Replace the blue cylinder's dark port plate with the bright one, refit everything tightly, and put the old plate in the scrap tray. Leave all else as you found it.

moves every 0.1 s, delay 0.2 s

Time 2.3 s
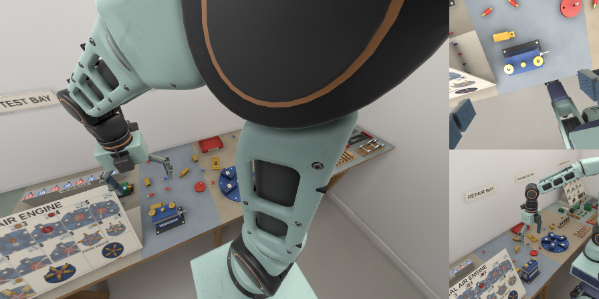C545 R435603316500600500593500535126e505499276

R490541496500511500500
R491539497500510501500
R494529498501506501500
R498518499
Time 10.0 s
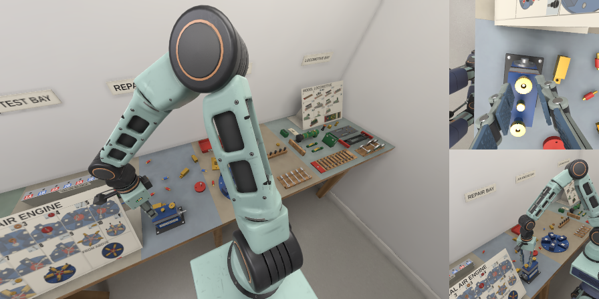C545 R426639311500600500445500584033e492511308

R500500500500553500500
R500500500499553500500
R500500500500553500500
R500500500500553500500
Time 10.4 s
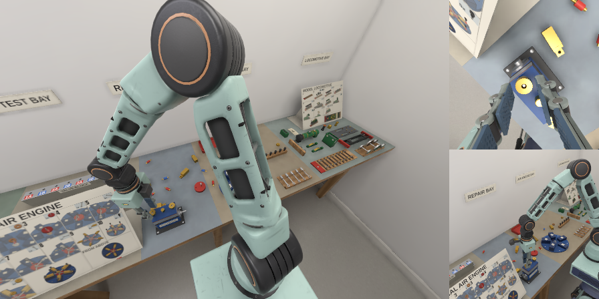C545 R426639311500600500512500599033e490510303

R500500500500554500500
R500500500500553500500
R500501500500553500500
R500502500499553500500
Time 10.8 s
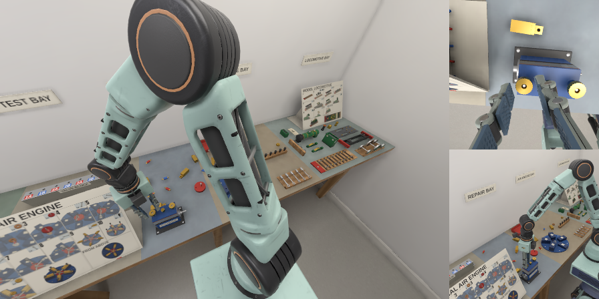C545 R426639311500600500580500560033e487508297

R500502500499553500500
R500501500500554499500
R500501499500553499500
R500502500500553500500
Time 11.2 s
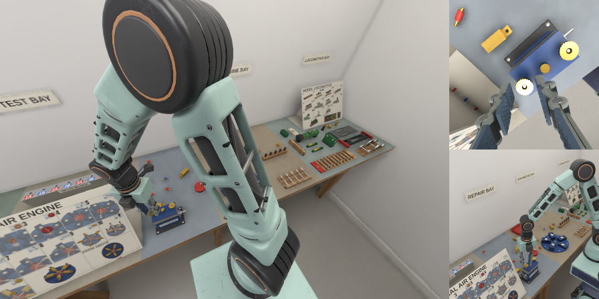C545 R426640311500600500596500473033e484507291

R500502500500553500500
R500502500500553500500
R500502500500554500500e496500493
R500502500500543499500
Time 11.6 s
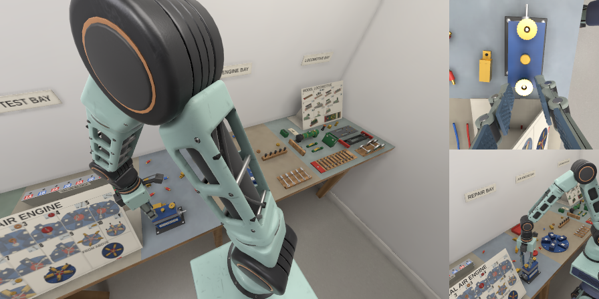C545 R426641311499600500548500412033e481507287

R500502500500525499500
R500501500500510500500
hold
hold
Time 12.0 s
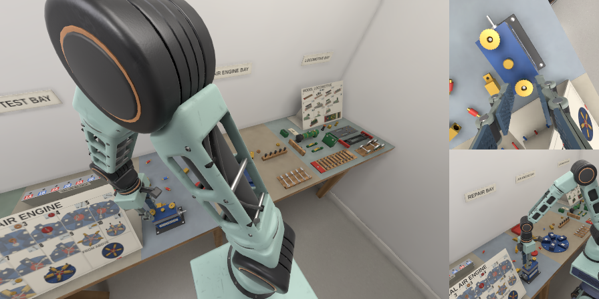C545 R426642311500600500506500400033e480507285

R500500500500500500500
hold
R500500500500500500479
hold
hold
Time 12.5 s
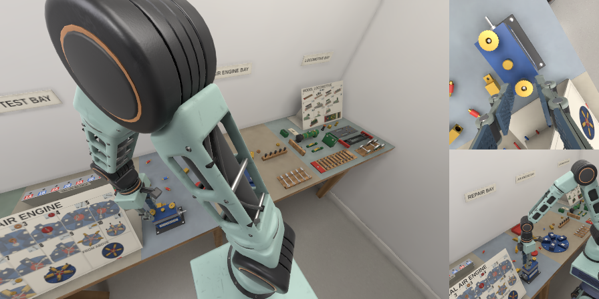C545 R426642311500600500506500400033e480507285

hold
hold
hold
R500500500500496500500
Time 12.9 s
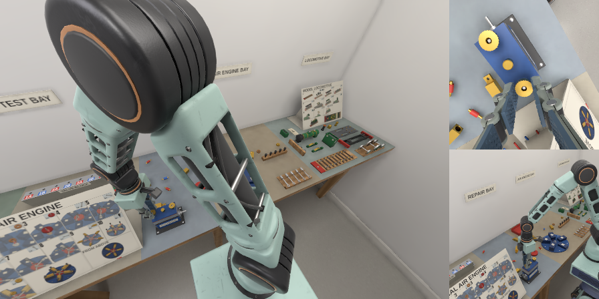C545 R426642311500600500506500400023e480507285

R500500500501488500500
R500500500501474500500
R500500500500458500500
R500500500500449500500
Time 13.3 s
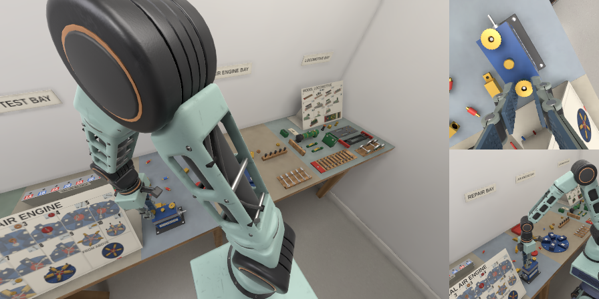C545 R426642311500600500519500402023e481507286

R500500500500447500500
R500500500500445500500
R500500500500446500500
R500500500500446500500
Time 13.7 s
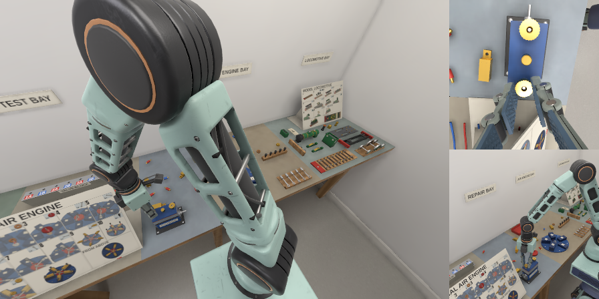C545 R426642311500600500581500442023e482508290

R500500500500447500500e507502515
R500500500500446500500
R500500500499446500500
R500500500499447500500
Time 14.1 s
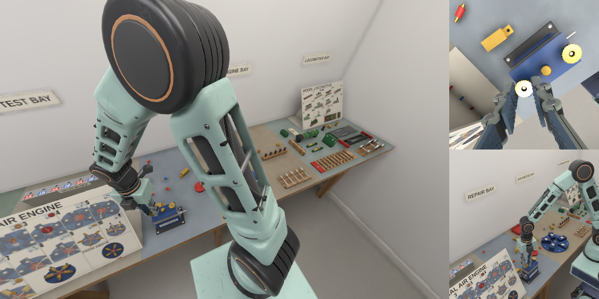C545 R426642311500600500598500519023e485508296

R500500500500445500500
R500500500500446501500
R500500500500447501500
R500500500500446500500
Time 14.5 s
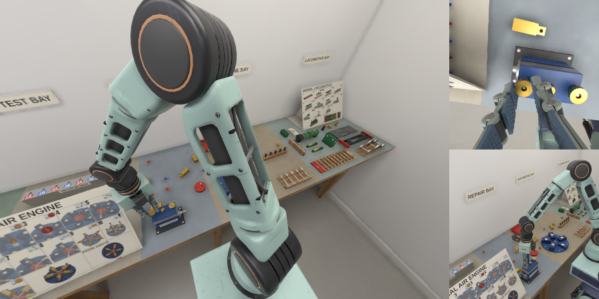C545 R426642311500600500553500585023e487510301

R500500500500446500500
R500500500500446500500
R500500501500447500500e508509522
R500500501500447500500
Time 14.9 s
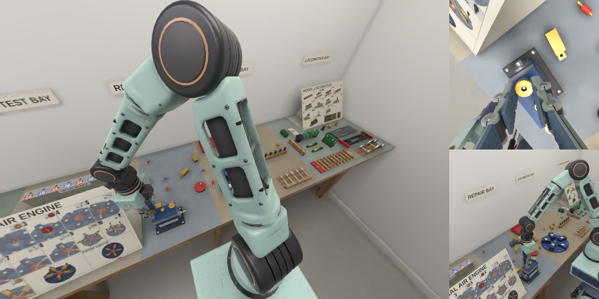C545 R426642311500600500485500599023e489511306

R500500500500446500500
R500500500500446500500
R500500500500446500500
R500500501499446500500
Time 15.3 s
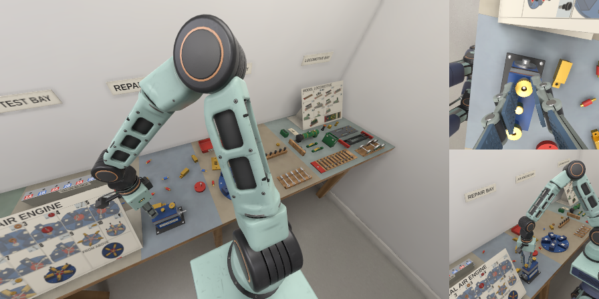C545 R426642311500600500418500557023e493515315

R500500501499447500500
R500500501500447500500
R500500501500446500500
R500500501500458500500e507515518
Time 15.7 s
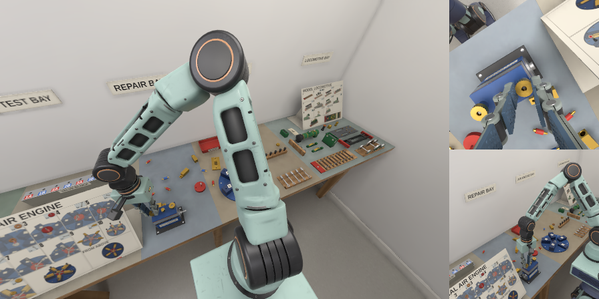C545 R426642311500600500402500479023e496521324

R500500501500479500500
hold
hold
R500499501500509500510
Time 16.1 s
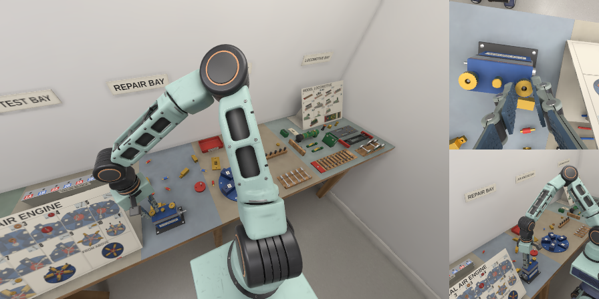C545 R426641311500600500431500428023e498526331

R500498501500520500500
R500498501500535500500
R501499499500547500500
R500499499500552500500
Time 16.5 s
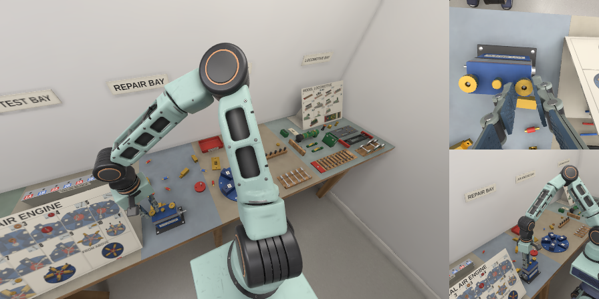C545 R426641311500600500417500444033e497523327

R500499499500553500500e494486480
R500500500500553500500
R500500500500554500500
R500500500500554500500
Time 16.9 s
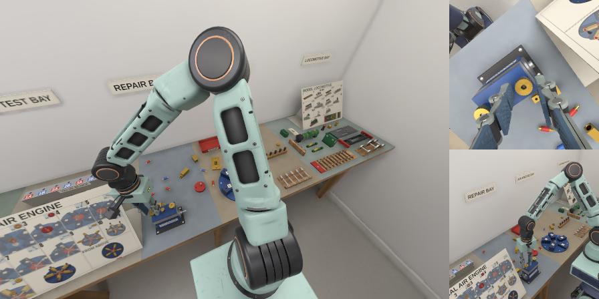C545 R426641311500600500402500518033e495517318

R500500500500553499500
R500500500500554499500
R500500500500553500500
R500500499500553500500
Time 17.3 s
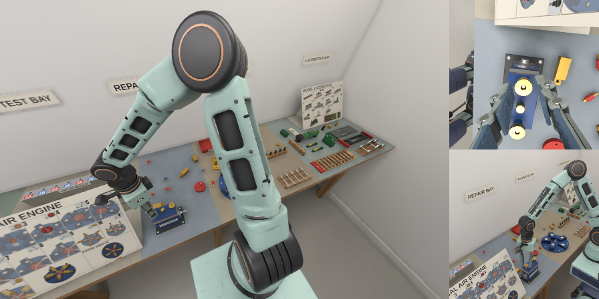C545 R426641311500600500437500578033e492513311

R500500500500553500500e495495487
R500500500500553500500
R501500500500553500500
R500500500500552500500
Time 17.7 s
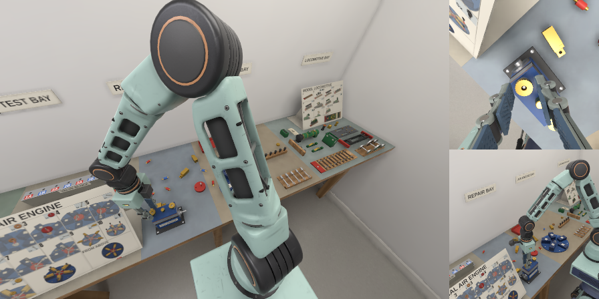C545 R426641311500600500523500597033e488510302

R499500500500553500500
R500500500500553500500
R500499500500553500500
R500500500500553500500
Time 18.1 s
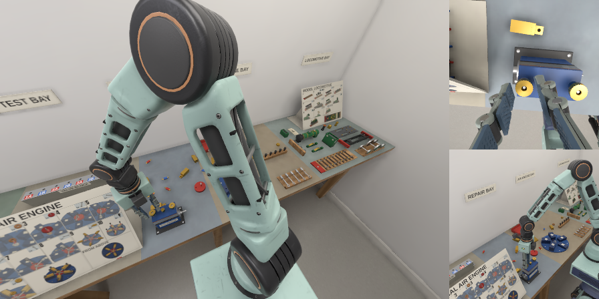C545 R426641311500600500580500560033e486508298

R500500500500553500500
R500500500500554500500
R500500500500554500500
R500500500499554500500
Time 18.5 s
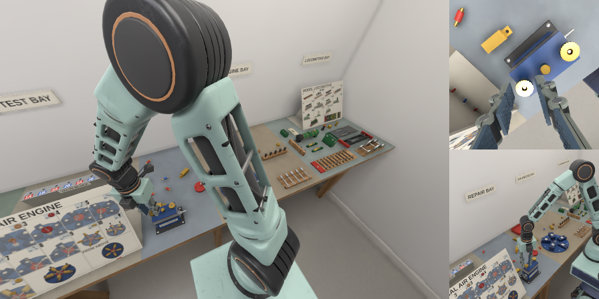C545 R426641311500600500597500474033e484507291

R500500500499552500500e497500494
R500501500500552499500
R500502500500550499500
R500502499500535500500
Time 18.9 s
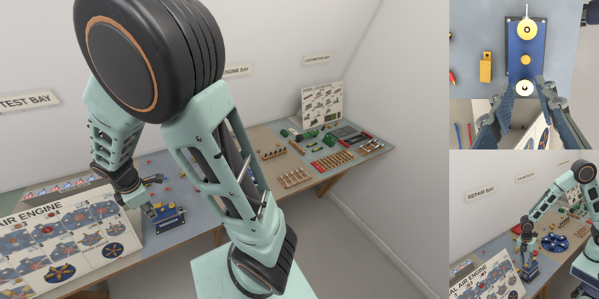C545 R426641311499600500556500417033e482507288

R500501500500515500485
R500500500500497500500
R500500500500483500500
R501500500501466500500
